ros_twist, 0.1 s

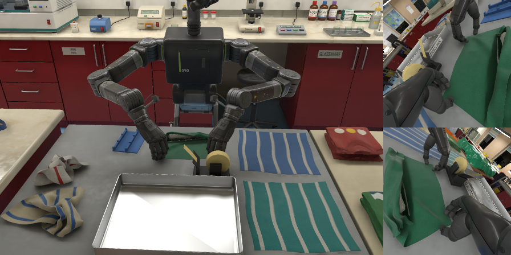R 630 -113 814, 1 1 -100, 62 79 1, 27, tips 15 27 124, 21 69 125, 4 70 125, -12 68 122, -28 70 109. L 616 110 814, 1 -1 -100, -80 61 -1, 24, tips 15 -30 122, 21 -68 124, 4 -70 124, -12 -67 122, -28 -69 109. Base. Camera 1634 68 1520, -86 -4 -51, -5 100 0

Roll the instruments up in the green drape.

right_twist: {linear: {x: 0.000, y: 0.000, z: 0.000}, angular: {x: 0.00, y: 0.00, z: 0.00}}
right_gripper: {position: 0.003}
right_thumb: {thumb_x: 0.005, thumb_y: 0.037, thumb_z: -0.009}
right_index: {index_x: -0.009, index_y: -0.020, index_z: -0.004}
right_middle: {middle_x: 0.000, middle_y: -0.015, middle_z: -0.002}
right_ring: {ring_x: 0.000, ring_y: 0.000, ring_z: 0.000}
right_little: {little_x: -0.001, little_y: -0.014, little_z: 0.000}
left_twist: {linear: {x: 0.000, y: 0.000, z: 0.000}, angular: {x: 0.00, y: 0.00, z: 0.00}}
left_gripper: {position: 0.001}
left_thumb: {thumb_x: 0.011, thumb_y: -0.052, thumb_z: -0.024}
left_index: {index_x: -0.009, index_y: 0.036, index_z: -0.007}
left_middle: {middle_x: 0.000, middle_y: 0.025, middle_z: -0.005}
left_ring: {ring_x: 0.000, ring_y: 0.014, ring_z: 0.000}
left_little: {little_x: -0.001, little_y: 0.014, little_z: 0.000}
cmd_vel: {linear: {x: 0.000, y: 0.000}, angular: {z: 0.00}}
